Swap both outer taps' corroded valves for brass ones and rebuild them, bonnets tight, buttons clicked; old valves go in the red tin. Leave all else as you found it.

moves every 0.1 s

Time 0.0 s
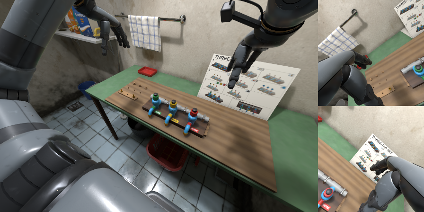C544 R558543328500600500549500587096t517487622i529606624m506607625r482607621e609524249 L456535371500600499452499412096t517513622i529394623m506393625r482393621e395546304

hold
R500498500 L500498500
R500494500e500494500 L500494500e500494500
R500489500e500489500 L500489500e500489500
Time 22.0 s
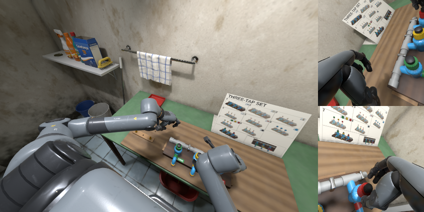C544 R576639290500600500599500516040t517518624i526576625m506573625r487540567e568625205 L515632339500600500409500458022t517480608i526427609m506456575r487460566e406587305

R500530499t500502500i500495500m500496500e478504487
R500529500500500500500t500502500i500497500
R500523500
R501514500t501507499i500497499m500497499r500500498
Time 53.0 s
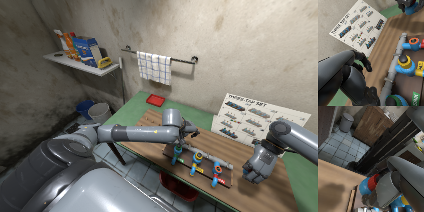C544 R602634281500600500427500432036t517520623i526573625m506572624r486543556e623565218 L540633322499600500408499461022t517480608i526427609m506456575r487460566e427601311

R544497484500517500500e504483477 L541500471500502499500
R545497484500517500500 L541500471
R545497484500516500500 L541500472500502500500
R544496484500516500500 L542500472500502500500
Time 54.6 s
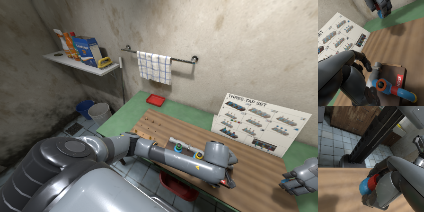C544 R631632270500600500407500464036t517520623i526573625m506572624r486543556e624557204 L576644292500600500405500467022t517480608i526427609m506456575r487460566e466612306

L499518501
L499522500
L500521500
L500516500
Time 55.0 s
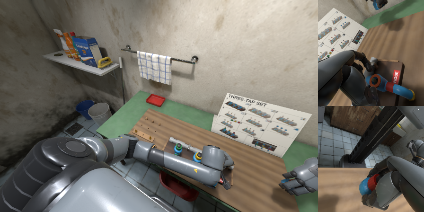C544 R631632270500600500407500464036t517520623i526573625m506572624r486543556e624557204 L576653293500600500405500467022t517480608i526427609m506456575r487460566e465614304

L500509500
L499504500
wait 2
L500500500
Lt500497500i500503500
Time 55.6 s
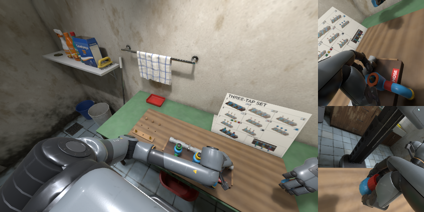C544 R631632270500600500407500464036t517520623i526573625m506572624r486543556e624557204 L576655293500600500405500467022t517480608i526427609m506456575r487460566e464614303

Lt500495500i499508500
Li499510500
Li500505500
Lt500502499i500500499
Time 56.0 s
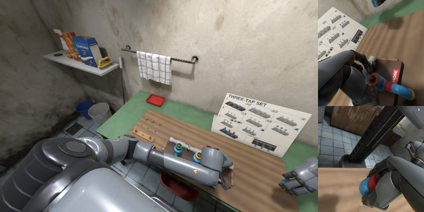C544 R631632270500600500407500464036t517520623i526573625m506572624r486543556e624557204 L576655293500600500405500467015t517477608i526433610m506456575r487460566e464614303

Lt500499498i500502498m500500498r500500499
Lt500499499m500500497r500500497
Li500503499
L499499500t500498500i500504499m500500497r500500497
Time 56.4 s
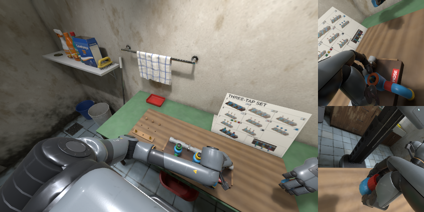C544 R631632270500600500407500464036t517520623i526573625m506572624r486543556e624557204 L576655293500600500405500467015t517476607i526433609m506456572r487460564e464614303

Lm500500497r500500497
L500499500m500500497
Lm500500497r500499498
L500499500m500500497r500499498
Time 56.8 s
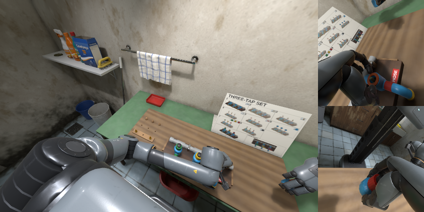C544 R631632270500600500407500464036t517520623i526573625m506572624r486543556e624557204 L576655293500600500406500467015t517476608i526433609m506456568r487459561e464614303

L500498500
hold
hold
hold
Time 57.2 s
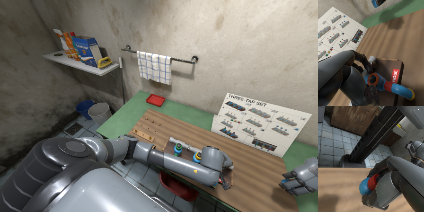C544 R631632270500600500407500464036t517520623i526573625m506572624r486543556e624557204 L576654293500600500406500467015t517476608i526433609m506456567r487459560e464614303

Rt503519496i499487497m500491497
L499498500500499500500
hold
L500499499500500500500
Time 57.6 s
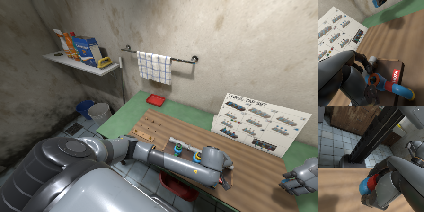C544 R631632270500600500407500464036t517520624i526573625m506571624r486543556e624557204 L576654293500600500406500466013t517476608i526435608m506456567r487459560e464614303

Lt500498499i500503499
L500499500
hold
hold
hold
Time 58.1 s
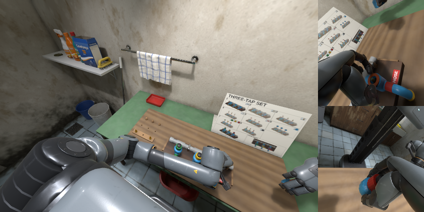C544 R631632270500600500407500464036t517520624i526573625m506571624r486543556e624557204 L576654293500600500406500467013t517475608i526435609m506456567r487459560e464614303

L499494500
L500487501
L505483510
L510484520
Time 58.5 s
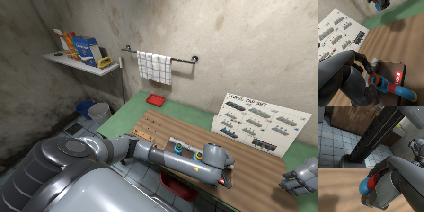C544 R631632270500600500407500464036t517520624i526573625m506571624r486543556e625557204 L577649294500600500406500467013t517475608i526435609m506456567r487459560e466613305

L514491532e510486514
L517499541
L518502546
Rt501520496i499488497m500492497 L518504545
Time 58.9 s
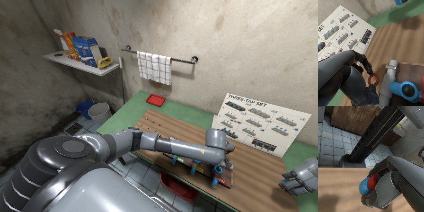C544 R631632270500600500407500464036t517520624i526573625m506571624r486543556e624557204 L584648311500600500406500467013t517475608i526435609m506456567r487459560e471608310

L518506544500501500500
L517510541
L514522534
L510535525500500499500
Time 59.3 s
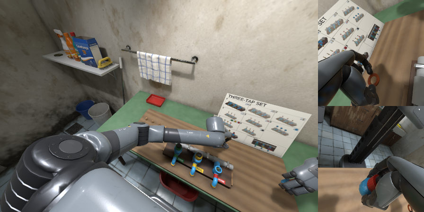C544 R631632270500600500407500464036t516519624i526572625m506571624r486543556e624557204 L591653328499600500405499467013t517475608i526435609m506456567r487459560e479603312

L505543513
L501543504
L499535499
L499524498
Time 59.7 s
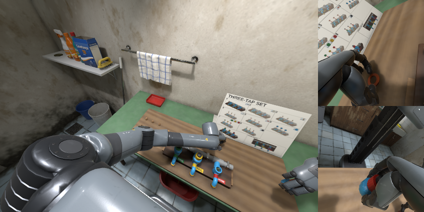C544 R631632270500600500407500464036t516519624i526572625m506571624r486543556e624557204 L592670332499600500405499468013t517475608i526435609m506456567r487459560e483604308

L500512499
hold
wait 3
L500501499
hold
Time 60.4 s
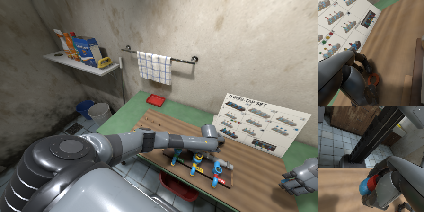C544 R631632270500600500407500464036t516519624i526572625m506571624r486543556e625557204 L592673332500600500405500467013t517475607i526435609m506456567r487459560e484605307

hold
Li500502500
Lt501500500i500501500
Lt500501500i500499500
L500500499t500502500i500498500
L499493499t500503500i500497500
L499482500t500504500i500496500
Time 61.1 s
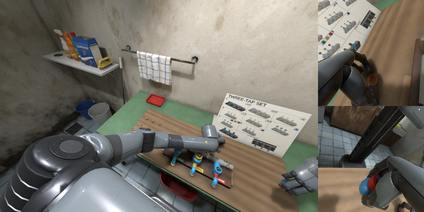C544 R631632270500600500407500464036t516519624i526572625m506571624r486543556e624557204 L592673332500600500405500468015t517476607i526434609m506456567r487459560e483605307

L499468501t500504500i500494500m500500504r500501503e493492513
L499457500m500500506r500501505
L497451494m500500506r500501505
L494451485m500500504r500500504
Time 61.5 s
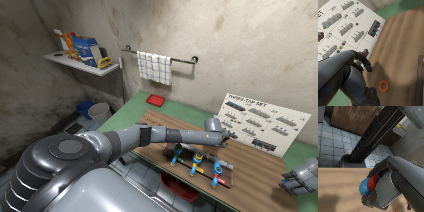C544 R631632270500600500407500464036t516519624i526572625m506571624r486543556e624557204 L592656331500600500405500467022t517481607i526428609m506456572r487460564e479602312

L488459473
L482472462
L479486454m500500501r500500501
L478495451e482513492
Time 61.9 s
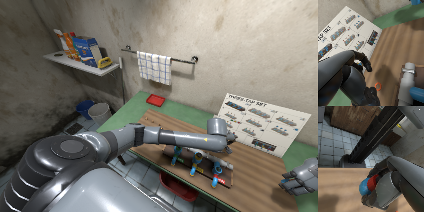C544 R631632270500600500407500464036t516519624i526572625m506571624r486543556e624557204 L585643316500600500405501467022t517481607i526427609m506456574r487460566e472605312

L478500450e484513491
L479502453
L483502463
L488501474
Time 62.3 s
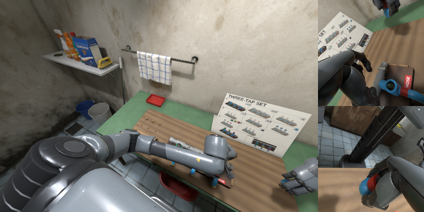C544 R631632270500600500407500464036t516519624i526572625m506571624r486543556e624557204 L576643297500600500405500467022t517481607i526427609m506456575r487460567e466611308

L494501487
hold
hold
L500500500500500500500
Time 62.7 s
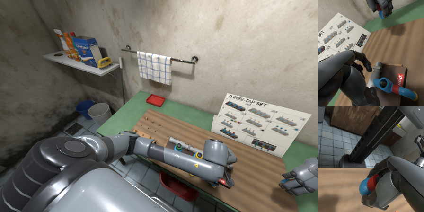C544 R631632270500600500407500464036t516519624i526572625m506571624r486543556e624557204 L575643293500600500405500468022t517481607i526427609m506456575r487460567e465611307

hold
L500501499t501497500i500503500
L503509498t500495500i499505500
L505518497
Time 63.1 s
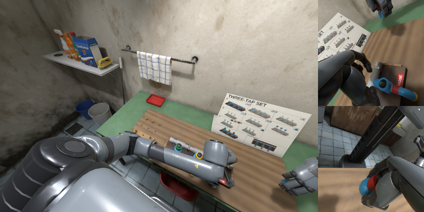C544 R631632270500600500407500464036t516519624i526572625m506571624r486543556e625557204 L576644293500600500405500468019t517478607i526430609m506456575r487460567e466612306

L504522498t500497500i500505500
L501522500t500498500i499505500
L500518500i499505500
L500511500t500498500i499505500
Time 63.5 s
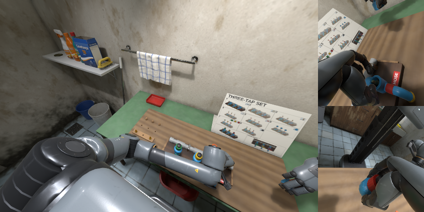C544 R631632270500600500407500464036t516519624i526572625m506571624r486543556e624557204 L576653292500600500405500468012t517475607i526436609m506456575r487460567e465613304

L500505500t500497500i500505500
Lt500496500i500505500
Lt500496500i500505500
Lt500496500i500505500
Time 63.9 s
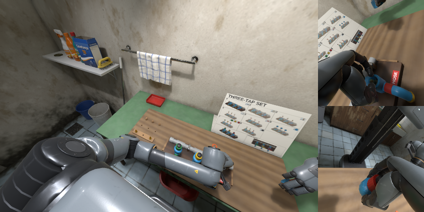C544 R631632270500600500407500464036t516519624i526572625m506571624r486543556e624557204 L577655292500600500405500468005t517471608i525442609m506456575r487460567e465614304

Lt500497500i500505500
Lt500497500i500505500
Lt500496500i500505500
Lt500498500i500501500
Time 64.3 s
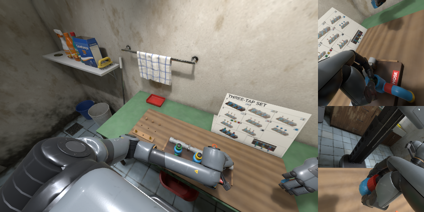C544 R631632270500600500407500464036t516519624i526572625m506571624r486543556e624557204 L577655292500600500405500468000t517468608i524448609m506456575r487460567e465614304

Lt500498499i500501499m500500499r500500499
Lt501497498i500502498m500500497r500500497
Lt501496498i500504498
Lm500500497r500500497
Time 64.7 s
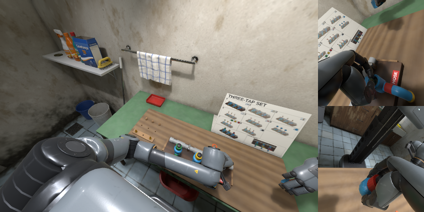C544 R631632270500600500407500464036t516519624i526572625m506571624r486543556e624557204 L577655292500600500405500468000t517467607i524448609m506456572r487460564e465614304

Rt503521496m500493498 Lm500500497r500500497
Lm500500497r500500497
Lm500500497r500499498
hold
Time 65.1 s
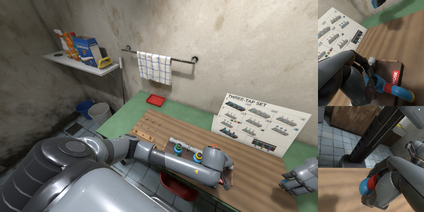C544 R631632270500600500407500464036t517520624i526573625m506571624r486543556e624557204 L577655292500600500405500468000t517467607i524448609m506456568r487459561e465614304

L500499500
L499494500
L499489500
L500485500
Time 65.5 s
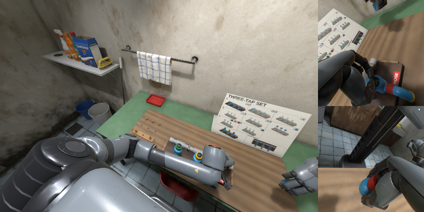C544 R631632270500600500407500464036t517520624i526573625m506571624r486543556e624557204 L576652292500600500405500468000t517467607i524448609m506456568r487459561e465613304

L500484500
L500483499e503495506
L500484499
L500490500
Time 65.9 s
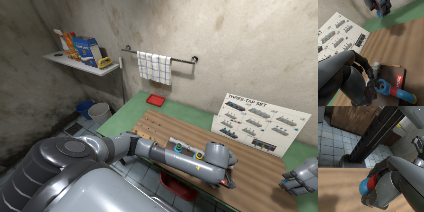C544 R631632270500600500407500464036t517520624i526573625m506571624r486543556e624557204 L577645292500600500405500468000t517467607i524448609m506456568r487459561e467612306

hold
hold
L505498511500498500500
L510495523501496499500
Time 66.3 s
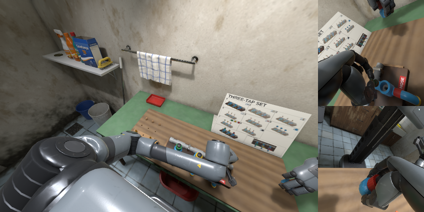C544 R631632270500600500407500464036t517520624i526573625m506571624r486543556e625557204 L578644296500600500406500466000t517467607i524448609m506456568r487459561e468611307

L515492535502495498500
L516491544502493498500
L510492550502492498500
L500494552502491497500
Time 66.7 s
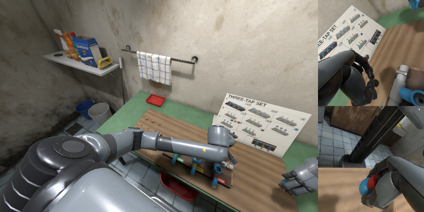C544 R631632270500600500407500464036t517520624i526573625m506571624r486543556e624557204 L583641315502600503410504456000t517467607i524448609m506456568r487459561e471608310

L488497552503491497500e486494511
L478500549503491497500e478496510
L472502546502492497500
L468504544502492498500
